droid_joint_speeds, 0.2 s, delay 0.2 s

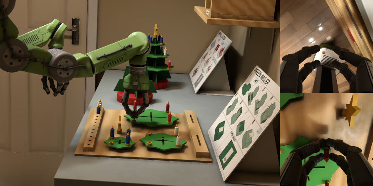R joints -2 16 45 45 128 136 -17, 594 -179 63, -1 -1 -100, -85 53 1, 0, tips 18 -7 146, 18 6 146, -18 12 147, -18 -12 147. L joints 0 -30 77 65 122 145 -128, 440 201 63, -1 1 -100, 35 -94 -1, 26, tips 18 21 146, 18 -21 147, -18 -21 147, -18 21 147. Torso joints 687. Base. Camera -269 -1545 578, 52 81 -26, 85 -53 6

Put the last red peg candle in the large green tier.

[0.00, 0.00, 0.00, 0.00, 0.00, 0.00, 0.00, 1.00, 0.000, 0.000, 0.000, 0.000, 0.000, 0.000, 0.000, 0.000, 0.000, 0.000, 0.000, 0.000, 0.00, 0.00, 0.00, 0.00, 0.00, 0.00, 0.00, 0.79, 0.000, 0.000, 0.000, 0.000, 0.000, 0.000, 0.000, 0.000, 0.000, 0.000, 0.000, 0.000, 0.000, 0.000, 0.000, 0.00]
